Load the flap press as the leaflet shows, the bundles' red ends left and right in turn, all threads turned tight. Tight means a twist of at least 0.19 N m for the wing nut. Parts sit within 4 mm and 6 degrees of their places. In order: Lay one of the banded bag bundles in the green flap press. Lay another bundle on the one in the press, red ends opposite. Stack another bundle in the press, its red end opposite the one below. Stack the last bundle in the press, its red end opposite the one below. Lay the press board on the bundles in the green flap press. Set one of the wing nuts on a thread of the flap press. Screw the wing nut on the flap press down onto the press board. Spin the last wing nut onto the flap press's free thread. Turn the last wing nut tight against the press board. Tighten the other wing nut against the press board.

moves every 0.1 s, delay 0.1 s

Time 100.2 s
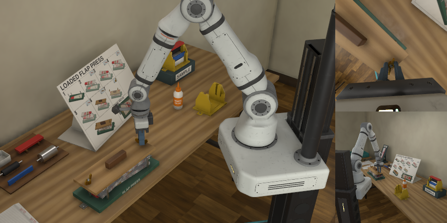C535 R475764577500600500503500600016e522625574

R500500500500533500500
hold
hold
hold
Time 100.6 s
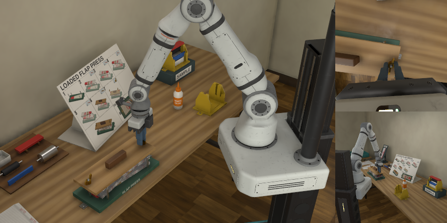C535 R475764577500600500541500591016e522625574

R500500500500524500500
R500501500500549500500
R500501500500561500500
R500501500500561500500
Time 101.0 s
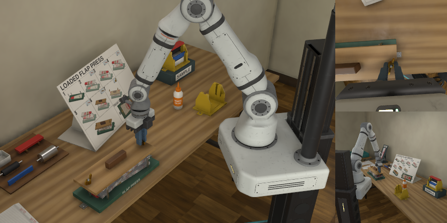C535 R475764577500600500569500573016e522625574

R500501500500561500500
R500501500500561501500
R500501500500562501500
R500501500500562500500
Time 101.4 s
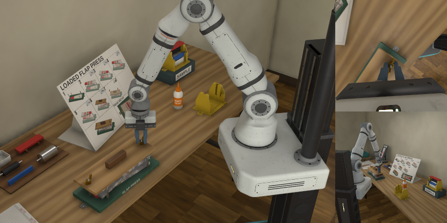C535 R475764577500600500600500494016e522625574

R500501500500562500500
R500501500500561500500
R500501500500561500500
R500501500500558500500
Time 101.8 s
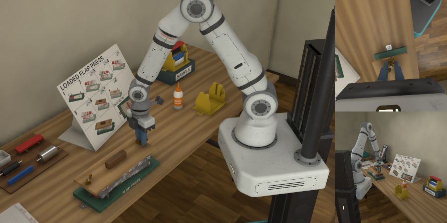C535 R475764577500600500559500419016e522625574

R500500500500538500500
hold
hold
hold
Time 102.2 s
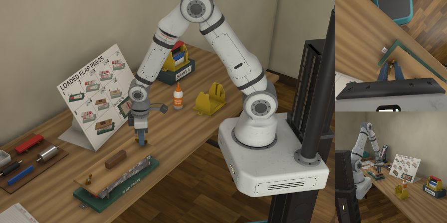C535 R475764577500600500507500400016e522625574

R500500500500499500540
R500500500500497500540
R500500500500496500540
R500500500500493500540
R500500500500475500532
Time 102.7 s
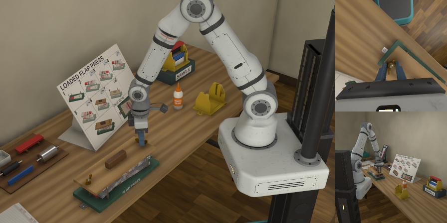C535 R475764577500600500511500401028e522625574

R500500500500454500500
R500500500500444500500
R500500500500442500500
R500500500500441500500
